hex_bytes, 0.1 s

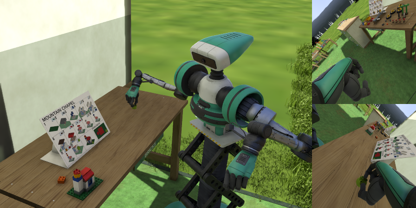R -126 914 1872, -1 100 0, -39 0 -92, 8, tips 18 31 106, 18 63 108, 7 44 65, -10 42 58, -21 41 52. L 284 705 824, 0 100 0, 67 0 74, 12, tips 17 -27 107, 17 -66 108, 6 -43 74, -10 -40 66, -22 -39 60. Base. Camera 1798, 1 43 90, 100 -3 0

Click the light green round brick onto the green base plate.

7F594F7B1800800800FFF80080D8018017F37F8800800800800800800800800800800800800800800800DF1800800800800800800800800800800800800800800800800800800
